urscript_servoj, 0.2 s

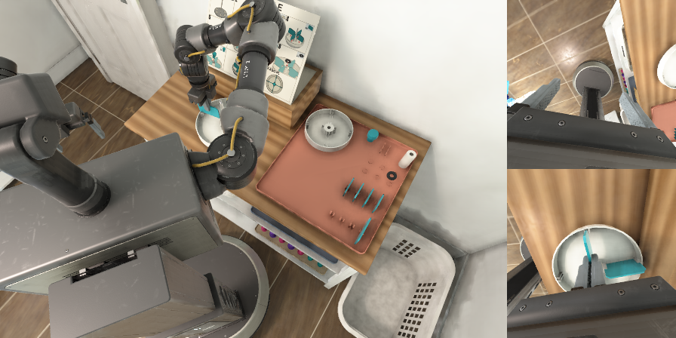R joints 102 35 -118 106 -67 4 -63, 506 -270 117, 0 0 -100, 68 -74 0, 3. L joints 122 19 -94 131 -74 27 -155, 371 110 312, 0 0 -100, 0 -100 0, 110. Torso joints 753. Base. Camera -242 -226 1003, 44 -11 -89, -35 -93 -6
servoj([1.7779, 0.6100, -2.0596, 1.8520, -1.1744, 0.0619, -1.1004]) # right
rq_move(249) # right
servoj([2.1311, 0.3230, -1.6387, 2.2873, -1.2895, 0.4696, -2.6977]) # left
rq_move(0) # left
set_torso([0.753])
set_base([0.000, 0.000, 0.0000])

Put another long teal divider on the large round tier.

servoj([1.7610, 0.6101, -2.0642, 1.8459, -1.1642, 0.0475, -1.1150]) # right
rq_move(255) # right
